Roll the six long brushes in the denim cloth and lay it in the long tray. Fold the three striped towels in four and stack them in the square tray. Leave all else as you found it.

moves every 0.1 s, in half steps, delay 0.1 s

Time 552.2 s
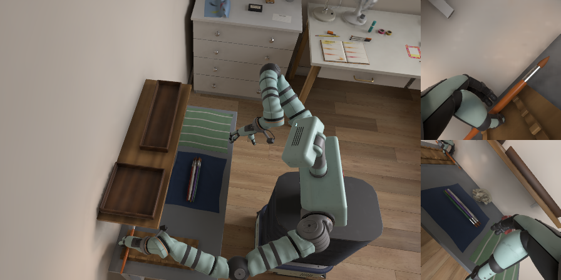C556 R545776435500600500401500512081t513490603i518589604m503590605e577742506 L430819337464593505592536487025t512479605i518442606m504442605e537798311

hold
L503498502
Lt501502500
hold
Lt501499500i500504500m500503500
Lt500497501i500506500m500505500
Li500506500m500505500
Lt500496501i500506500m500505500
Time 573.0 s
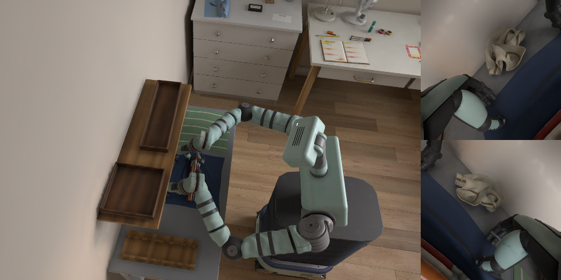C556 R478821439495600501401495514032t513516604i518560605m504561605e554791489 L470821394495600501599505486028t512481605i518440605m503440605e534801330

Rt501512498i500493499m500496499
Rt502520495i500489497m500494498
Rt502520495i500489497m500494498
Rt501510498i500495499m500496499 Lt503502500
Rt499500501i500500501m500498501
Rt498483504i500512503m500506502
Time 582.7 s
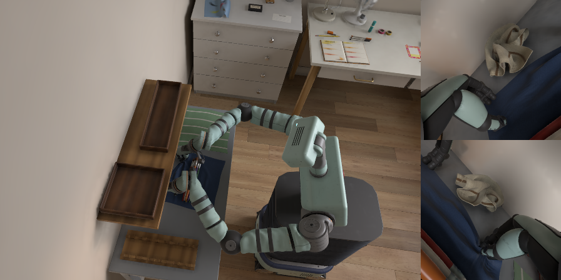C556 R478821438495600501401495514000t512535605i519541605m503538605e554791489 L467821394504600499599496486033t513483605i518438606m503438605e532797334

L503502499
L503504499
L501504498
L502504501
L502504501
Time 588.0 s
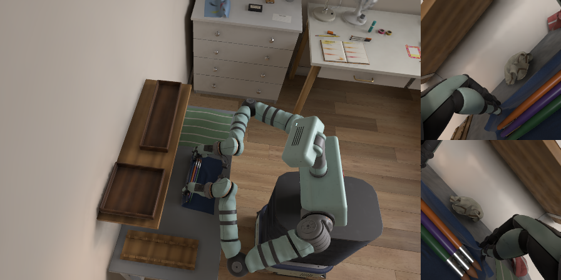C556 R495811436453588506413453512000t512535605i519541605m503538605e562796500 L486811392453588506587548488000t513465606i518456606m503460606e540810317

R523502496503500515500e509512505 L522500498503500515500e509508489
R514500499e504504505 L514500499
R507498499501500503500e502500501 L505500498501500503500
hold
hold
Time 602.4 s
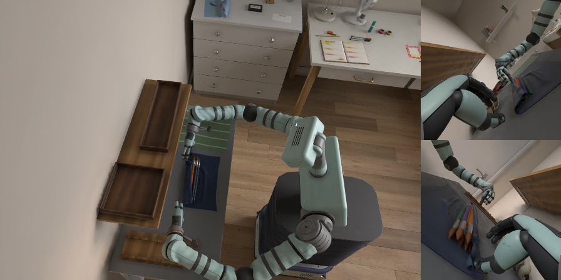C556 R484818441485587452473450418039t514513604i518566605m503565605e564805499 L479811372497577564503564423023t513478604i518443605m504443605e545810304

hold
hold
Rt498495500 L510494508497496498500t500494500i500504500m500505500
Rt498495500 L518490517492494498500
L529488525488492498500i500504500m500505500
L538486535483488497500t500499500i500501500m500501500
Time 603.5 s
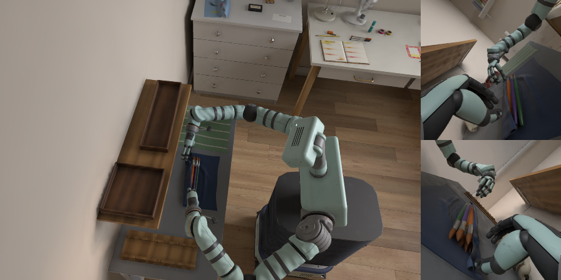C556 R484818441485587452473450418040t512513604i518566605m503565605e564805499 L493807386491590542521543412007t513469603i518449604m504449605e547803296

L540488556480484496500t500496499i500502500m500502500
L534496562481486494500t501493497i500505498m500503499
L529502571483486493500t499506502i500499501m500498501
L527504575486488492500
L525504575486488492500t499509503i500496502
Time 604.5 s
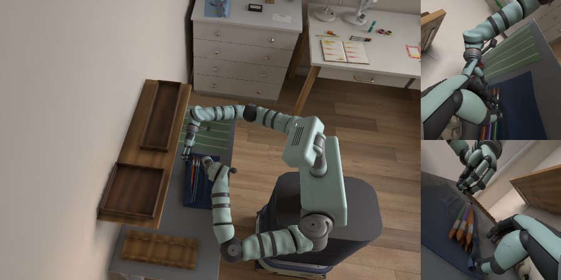C556 R484818441485587452473450418040t512513604i518566605m503565605e564804499 L509809422497600509547510412010t513472604i517449605m504449605e531786324

L522516567485488494500
L516530550490492497500
Rt499494501 L510542531
L507538513
L503526504
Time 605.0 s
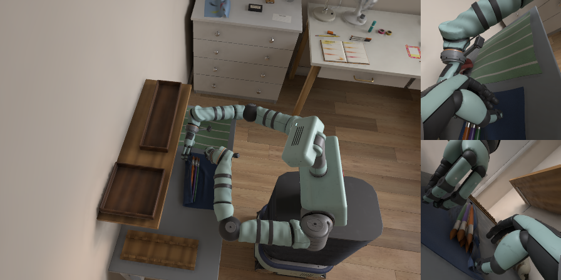C556 R484818442485587452473450418039t512513605i518566605m503565605e564804499 L513818436500600500553500415010t513472604i517449605m504449605e530784343

L502512501
L503502499500500500500
hold
Rt500494500
hold
Rt500494499
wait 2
L501496498
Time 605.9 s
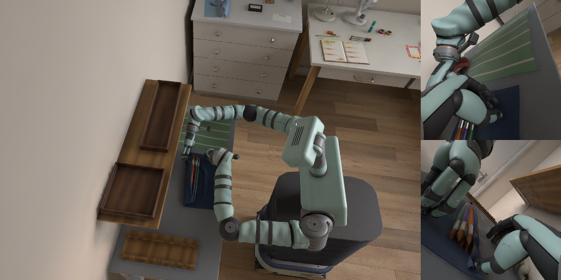C556 R484818442485587452473450418040t513513604i518566605m503565605e564804499 L513821437500600500553500415010t513472604i517449605m504449605e530786343

L499496497
hold
L501498498
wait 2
Rt500495501
L503500499
L501502498
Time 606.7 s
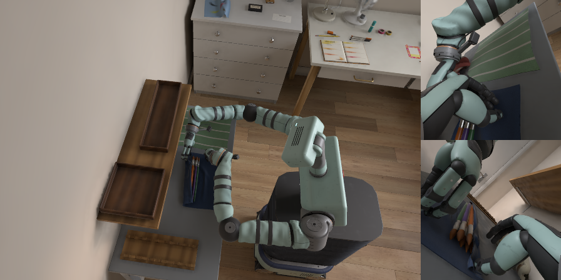C556 R484818441485587452474450418040t513513604i518566605m503565605e564804499 L513821436500600500553500415010t513472604i517449605m504449605e530786343

L501502498
hold
L503500499
L503502499
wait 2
L501502498
Li501499500
Rt500494500
hold
R498500499 Lt500501500
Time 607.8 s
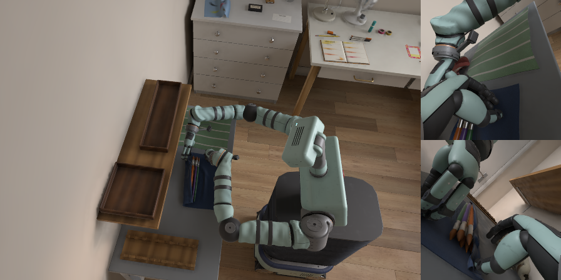C556 R484817441485587452474450418040t512513605i518566605m503565605e564804499 L513822436499600500553500415010t513472604i518450605m504449605e531787343

R494500499 L501504498
R488500500
R488500500
R488500500t498496500
R487500499
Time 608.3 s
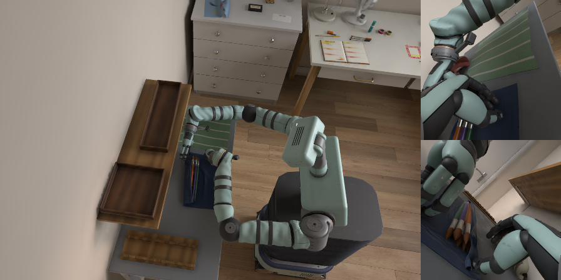C556 R482817442485587452473450418041t515512605i518566605m503565605e562804497 L513822436499600500553500415010t513472604i518450605m504449605e531787343

R487500499t497497500 Li500499501
R487500499t496497500
R486500501 Lt500501501
R487500499t495498500 Li499498500
R488500500
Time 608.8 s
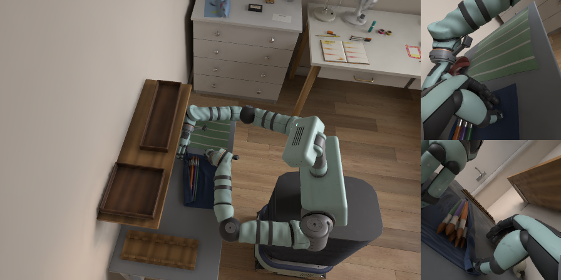C556 R478817442485587452473450418042t514511605i518566605m503565605e559802494 L513822437499600500553501415010t513472604i518450605m504449605e531787343

R488500500
R491500500t497498500 Lt501501500
R497498498t498499500
Rt499500500 Li501499500
hold
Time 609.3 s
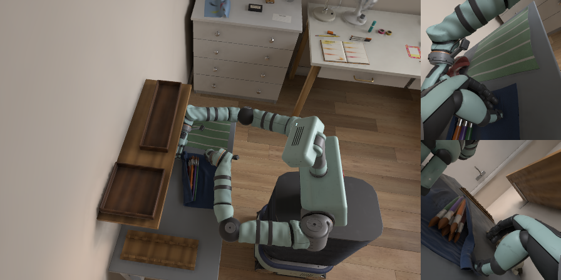C556 R475817442485587452474450418042t511511604i518566605m503565605e557801491 L513822436499600500553500415010t513472605i517449605m504449605e531787343

Rt501500500 L504502497
Rt501501500
L501504498i500500501
Rt502501500
R498498499
R492498498
R488498498 Lt500501500
R488500498
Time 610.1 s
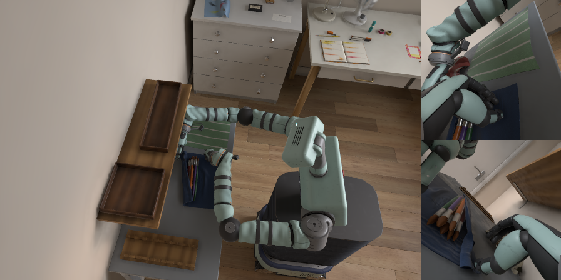C556 R474818442485587452474450418040t512513604i518566605m503565605e556801490 L513822437499600500553500415010t513472605i518449606m504449605e531787343

R488502498
R487502499
R485500498 Li500499500
R487500499
R487500499
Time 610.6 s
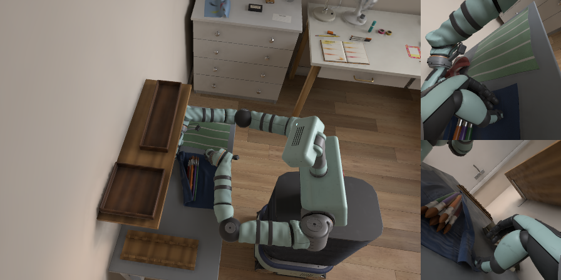C556 R470818442485586452474450418038t513515604i518566605m503565605e553797484 L513822437499600500553501415011t513473604i518449606m504449605e531787343

R489498499t499496501
R488498500
R488498500
R495500497t498495500 Lt499500501
Rt498495500
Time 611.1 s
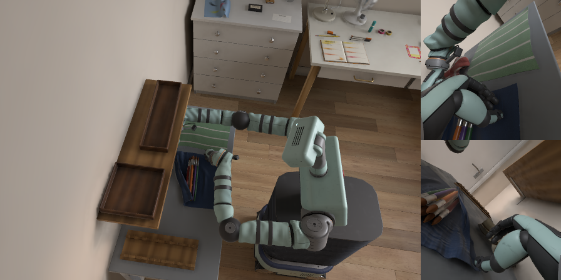C556 R465818443485586452474450418038t514515605i518566605m503565605e548790475 L513822437499600500553501415011t513472604i518449605m504449605e531787343

Rt498495500
Rt498495500 L501504498
R505500498 L501504498
Rt498494500 Lt500502500
hold
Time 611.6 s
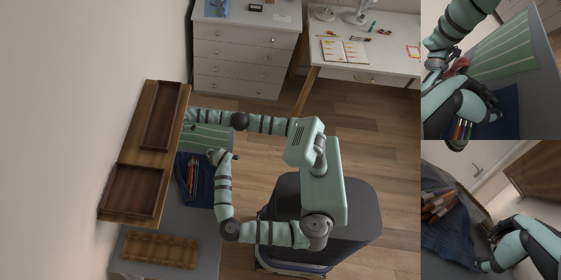C556 R465818443485587452474450418039t513514605i518566605m503565605e547788473 L513822436499600500553500415010t513471605i518449606m504449605e531787343

Rt497494500e493482476
Li500501500
Re501508503 L500494496502500501500
Rt498494500 L499486493503500502500
L495474488505500503500t500501500
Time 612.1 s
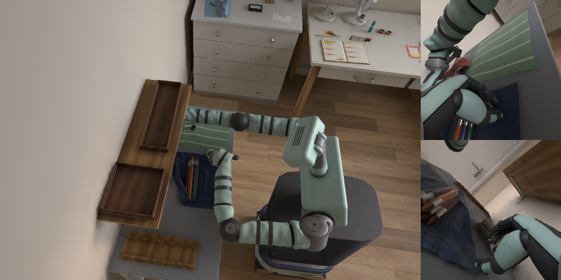C556 R465818443485587453474450417040t512513604i518566605m503565605e546787471 L513821436499600501553501415011t513473605i518449606m504449605e531787343

L490460481509500505500t500500499
L481456473510500506500t500499500
Rt499494500 L467466468512502507500t500499500
L456478469514504508500
L449488467512504507500
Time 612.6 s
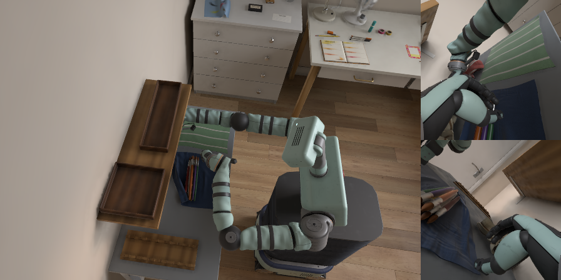C556 R465818443485587452474450418040t512513604i518566605m503565605e546787472 L506812430494599510552512416010t513472605i518450606m504449605e530785335

L447494468512504507500
L447494468512504507500
L448494469510504506500
L448494469510504506500
Rt500495501 L448496469512502507500
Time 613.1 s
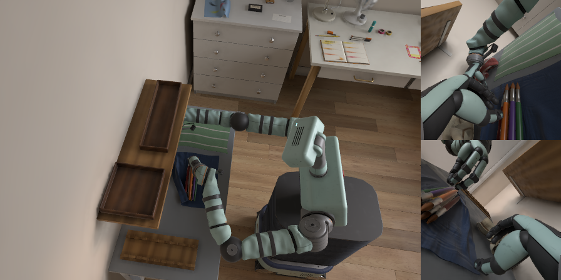C556 R464818443485587453474450417040t512513604i518566605m503565605e546787472 L491811422489597521548524415010t513472605i518450606m504449605e532790326

L447496468512502507500
L448500471512504507500
Rt500495500 L449508472511504509500
L459524479508502507500
L472540489
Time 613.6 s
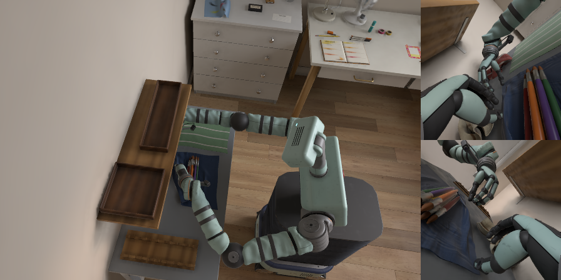C556 R464818443485587453474450417040t512513605i518566605m503565605e546787472 L477812414484593532543536417010t513472605i518450606m504449605e533795322

L484542496
L494532499
Rt500495500 L497518501
hold
hold
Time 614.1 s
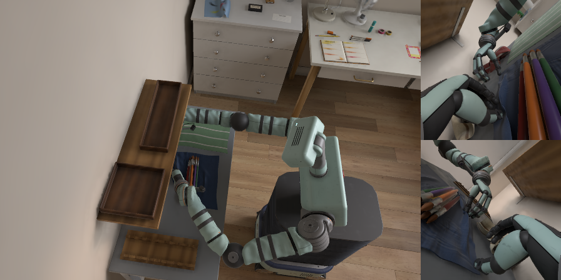C556 R464818443485587453474450417040t512513604i518566605m503565605e546787472 L473820414483593533543537418010t513471605i518450606m504449605e535801323

Rt501495500 Lt500501500
hold
hold
L502500501
Rt501495501 Lt500502500
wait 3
Rt502495500
Lt499502501
Lt499503501
hold
hold
L498500499
L491500495t500503501
L486500492
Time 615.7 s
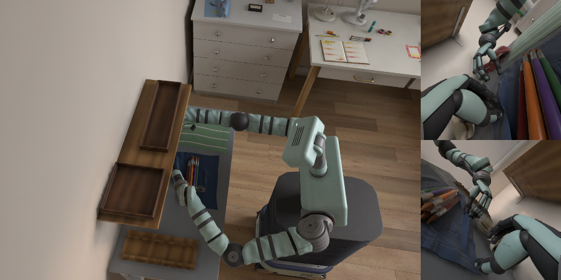C556 R465818443485587453474450417040t512513604i518566605m503565605e546787472 L473821413483593533543537418010t513472604i518450606m504449605e535801324

L485500494
L485500494t499503501
Rt502495501 L485500494
L485500494
Rt503495501 L483500493t498504501
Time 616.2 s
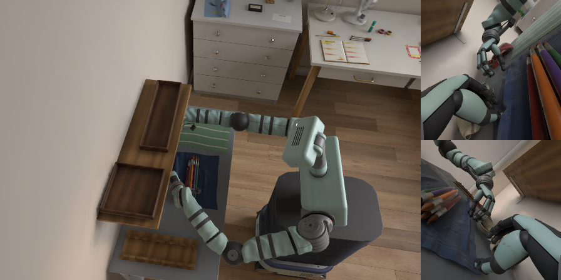C556 R465818443485587453474450417040t512513605i518566605m503565605e546787472 L468821411483593533543537418009t514471605i518450606m504449605e534800326

Rt503495500 L483500493
L485498494
L489498496
Lt497505500
Rt501494500 L501500498
